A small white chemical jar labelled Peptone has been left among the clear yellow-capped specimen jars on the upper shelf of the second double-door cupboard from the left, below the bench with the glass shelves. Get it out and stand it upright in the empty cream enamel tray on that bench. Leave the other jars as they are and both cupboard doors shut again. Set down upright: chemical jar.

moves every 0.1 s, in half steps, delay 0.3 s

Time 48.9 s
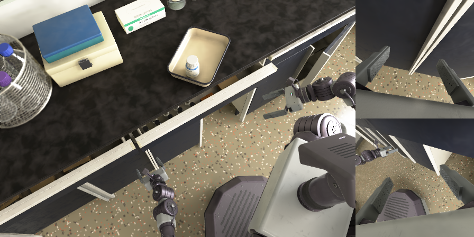C564 R573751383417556499516526595104e665721334 L438813338457558570585500552104e477745230

hold
hold
hold
hold
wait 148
done
